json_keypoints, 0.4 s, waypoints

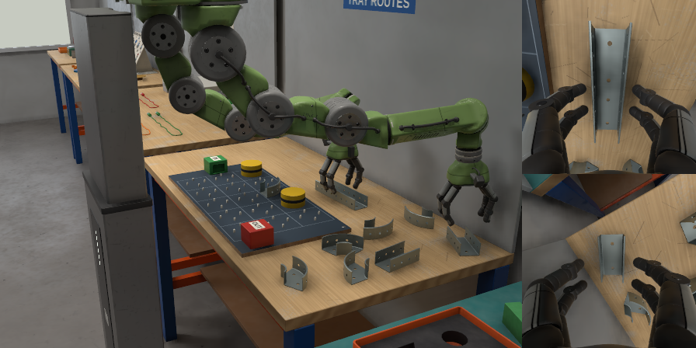R 663 -360 905, 8 -2 -100, -90 42 -8, 70, tips 18 -43 147, 18 43 147, -18 43 147, -18 -43 147. L 567 54 863, 0 0 -100, 100 9 0, 65, tips 19 41 146, 18 -41 146, -18 -40 146, -18 40 146. Base. Camera -325 -1295 1475, 39 86 -34, 91 -42 -2
{"right": {"points": [653.7, -357.5, 1024.3, 703.7, -378.6, 908.3, 622.4, -341.0, 901.2], "thumb": [18.4, -42.9, 146.8], "index": [18.4, 43.0, 146.7], "middle": [-18.4, 43.0, 146.7], "ring": [-18.4, -43.0, 146.7]}, "left": {"points": [567.4, 54.3, 983.1, 609.5, 58.0, 863.0, 524.4, 50.5, 863.3], "thumb": [18.8, 40.7, 146.4], "index": [18.4, -40.8, 146.3], "middle": [-18.4, -40.1, 146.3], "ring": [-18.4, 40.4, 146.4]}, "base": [0.0, 0.0, 0.000]}

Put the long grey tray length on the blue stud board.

{"right": {"points": [653.6, -357.5, 1024.5, 703.7, -378.7, 908.4, 622.2, -341.0, 901.3], "thumb": [18.4, -42.7, 146.7], "index": [18.4, 43.3, 146.7], "middle": [-18.4, 43.4, 146.7], "ring": [-18.4, -43.3, 146.8]}, "left": {"points": [567.1, 54.9, 968.0, 596.1, 57.2, 848.1, 538.3, 52.1, 848.0], "thumb": [18.8, 25.2, 144.9], "index": [18.4, -20.6, 143.9], "middle": [-18.4, -19.5, 143.9], "ring": [-18.4, 20.3, 144.0]}, "base": [-0.2, 0.0, 0.000]}
